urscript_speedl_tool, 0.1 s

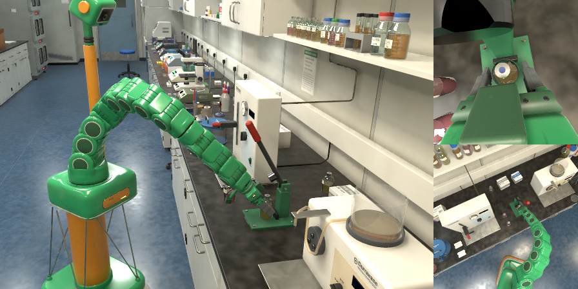R 207 753 1334, 66 74 13, 20 -1 -98, 68. Camera 810, 1 35 94, 100 -2 0

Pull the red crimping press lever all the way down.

speedl(in_tool([0.021, 0.006, -0.194, 0.01, -0.06, 0.03]), a=5)
rq_move(72)
